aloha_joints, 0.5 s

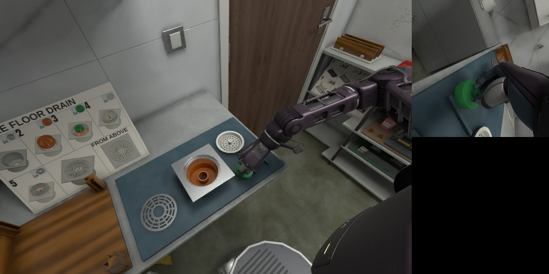R joints 60 60 -88 126 74 -35 -44, 378 -76 958, 34 13 -93, -17 98 7, 9, tips 12 28 104, 20 48 106, 5 49 105, -8 34 49, -17 33 45. Torso joints 760. Base. Camera 182 183 1512, 54 -34 -77, -61 -78 -9
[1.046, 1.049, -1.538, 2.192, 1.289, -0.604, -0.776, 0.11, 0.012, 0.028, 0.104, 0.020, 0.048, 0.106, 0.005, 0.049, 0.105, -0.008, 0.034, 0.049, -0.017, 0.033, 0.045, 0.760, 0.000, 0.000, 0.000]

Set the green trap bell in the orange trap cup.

[1.254, 1.041, -1.446, 2.277, 1.477, -0.777, -0.690, 0.00, 0.015, 0.045, 0.098, 0.018, 0.038, 0.102, 0.004, 0.043, 0.102, -0.009, 0.035, 0.047, -0.018, 0.035, 0.043, 0.760, 0.000, 0.000, 0.000]
